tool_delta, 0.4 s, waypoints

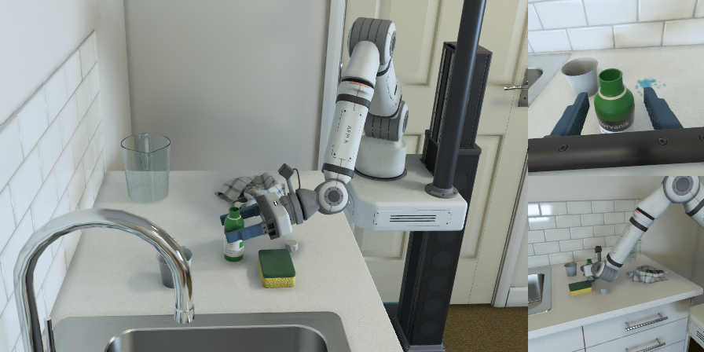R -51 608 1064, -95 24 -21, -21 1 98, 66. Camera 681, 1 42 91, 100 -4 0

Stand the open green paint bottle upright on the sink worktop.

R505500454500484500500
